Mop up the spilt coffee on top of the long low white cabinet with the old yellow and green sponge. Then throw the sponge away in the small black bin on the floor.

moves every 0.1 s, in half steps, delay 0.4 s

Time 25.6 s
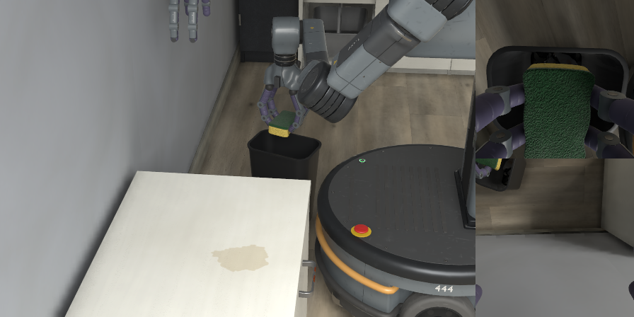C530 R463667697500600500485500401151t522413676i522587676m478587676r478413676e535625775 L522762741500600500588500452047t522536676i522470677m478469677r478532677e541688635

L500548500e487488511
L498528498e491490505
L500512498e496496502
L500502500
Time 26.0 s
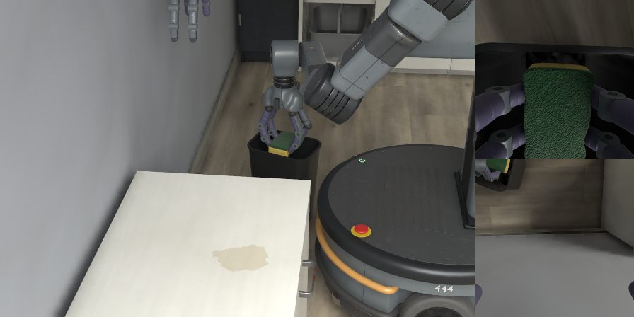C530 R463667697500600500485500401151t522413676i522587676m478587676r478413676e535625775 L522778740500600500588500452047t522536676i522470677m478469677r478532677e542687637

hold
hold
Lt500497500i500505499m500505499
Lt500499500i500500499m500500499r500498499
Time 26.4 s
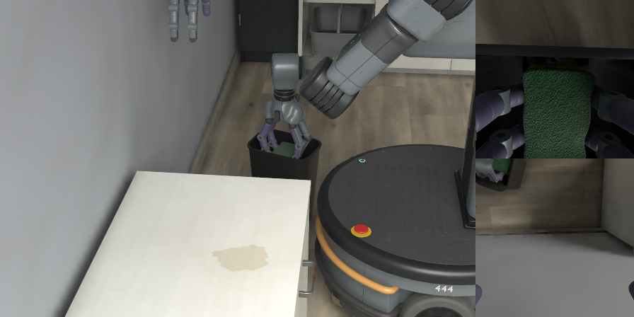C530 R463667697500600500485500401151t522413676i522587676m478587676r478413676e535625775 L522784740500600500588500452047t522536676i522470677m478469677r478532677e541686638

Lt500504500i500492499m500493499r500506499
Lt500507500i500487499m500488499r500511499
Lt500507499i500489499m500489499r500510498
Lt500505499i500491499m500492499r500508498
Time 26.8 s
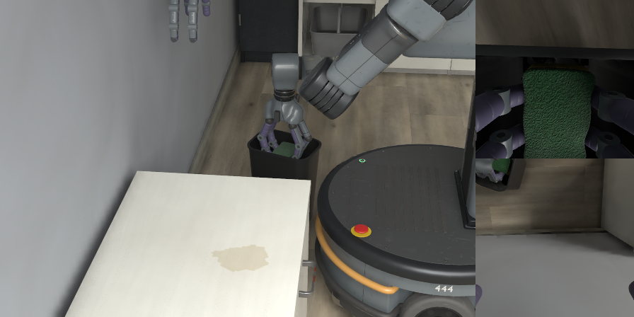C530 R463667697500600500485500401151t522413676i522587676m478587676r478413676e535625775 L522783740500600500588500452047t522536676i522470677m478469677r478532677e541686638

Lt500502500i500497500m500497500r500504500
Lr500501500
L500496500i500501500
L500480500t500499500m500501500
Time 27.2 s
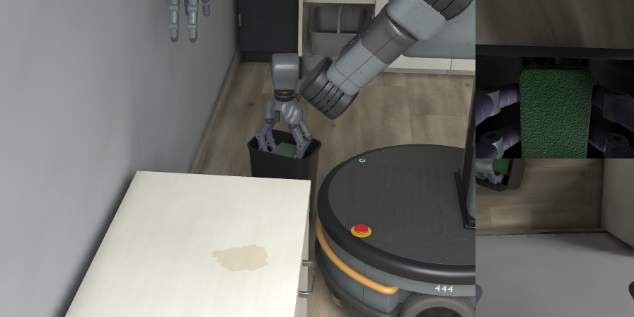C530 R463667697500600500485500401151t522413676i522587676m478587676r478413676e535625775 L522783740500600500588500452069t522544676i522456676m478456676r478544675e541686638

L500460500
L498436500
L500418500t500504500i500496500m500496500r500504500
L500410500t500513500i500487500m500487500r500512500e473488487
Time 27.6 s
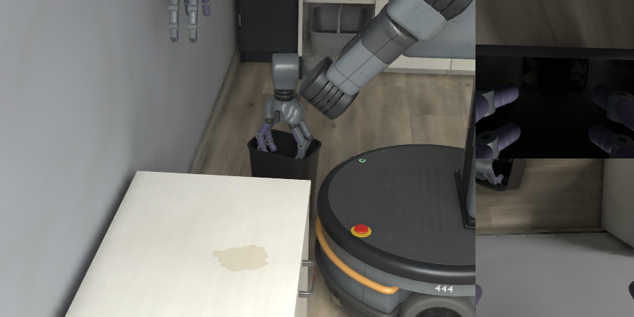C530 R463667697500600500485500401151t522413676i522587676m478587676r478413676e535625775 L522782740500600500587500452070t522545676i522455676m478455676r478545676e540686637

L500410500t500520500i500480500m500480500r500519500e475484491
L500412500e478486496
L500420500r500510500
L500440502
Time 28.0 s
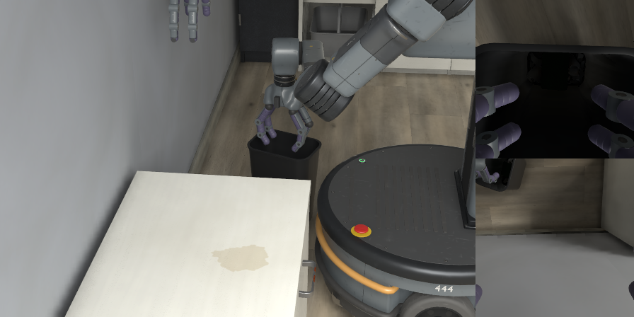C530 R463667697500600500485500401151t522413676i522587676m478587676r478413676e535625775 L522768740500600501588501452072t522546676i522454676m478454676r478546676e536685633

L500462502
L502482500
hold
L500500500
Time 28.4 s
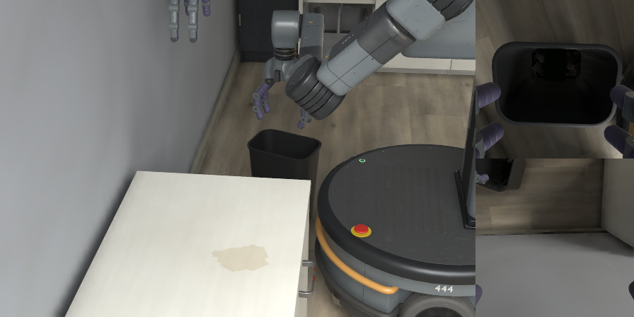C530 R463667697500600500485500401151t522413676i522587676m478587676r478413676e535625775 L522749740499600501587501452109t522564676i522436676m478436676r478564676e532682632

hold
hold
hold
hold
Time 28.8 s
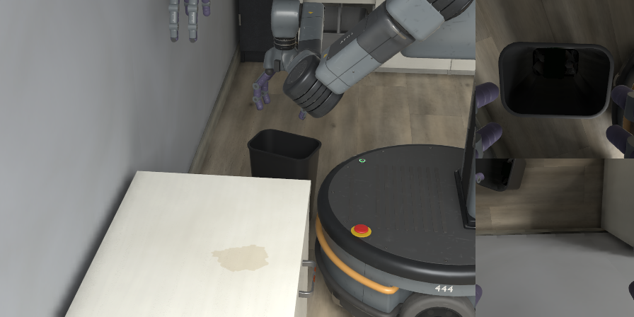C530 R463667697500600500485500401151t522413676i522587676m478587676r478413676e535625775 L522746740500600500588500452109t522564676i522436676m478436676r478564676e532682632

hold
hold
hold
hold
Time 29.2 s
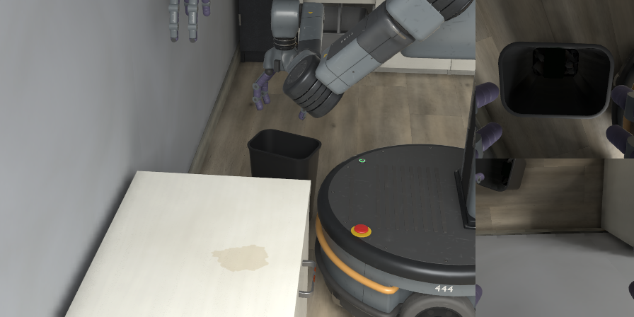C530 R463667697500600500485500401151t522413676i522587676m478587676r478413676e535625775 L522746740500600500588500452109t522564676i522436676m478436676r478564676e532682632

hold
hold
hold
hold
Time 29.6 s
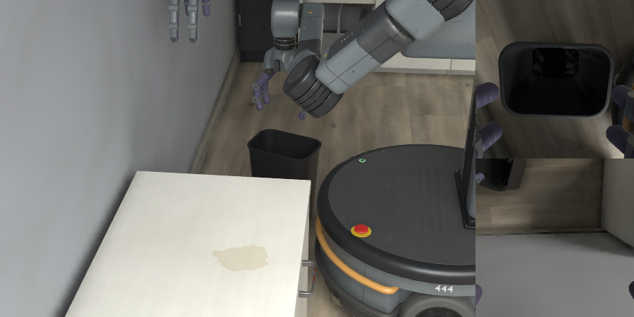C530 R463667697500600500485500401151t522413676i522587676m478587676r478413676e535625775 L522746740500600500588500452109t522564676i522436676m478436676r478564676e532682632

hold
hold
hold
hold
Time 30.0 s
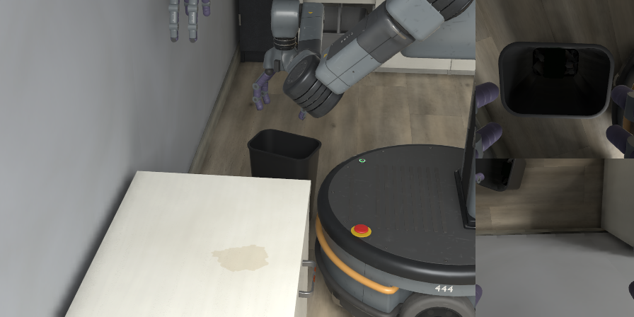C530 R463667697500600500485500401151t522413676i522587676m478587676r478413676e535625775 L522746740500600500588500452109t522564676i522436676m478436676r478564676e532682632

hold
hold
hold
hold
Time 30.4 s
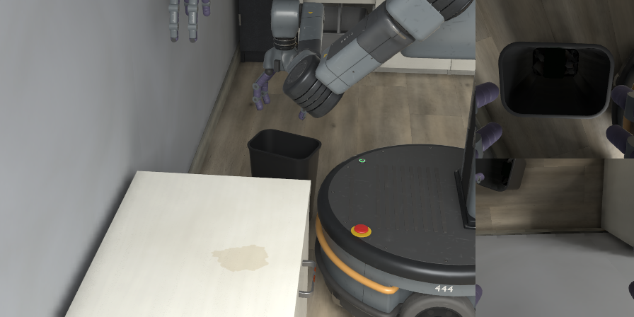C530 R463667697500600500485500401151t522413676i522587676m478587676r478413676e535625775 L522746740500600500588500452109t522564676i522436676m478436676r478564676e532682632

done
